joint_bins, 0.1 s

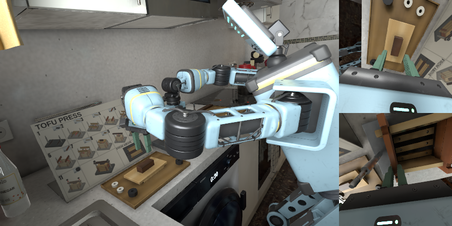R joints 127 -10 -96 57 -77 89 -95, 526 106 102, 0 0 -100, -31 -95 0, 11. L joints 120 54 -83 89 93 -101 118, 539 355 117, -1 0 -100, 99 -13 -1, 46. Torso joints 414. Base. Camera 70 908 459, 49 -82 -29, -87 -48 -11

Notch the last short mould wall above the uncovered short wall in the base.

128 128 128 129 128 128 128 49 128 128 128 129 128 128 128 107 128 128 128 128
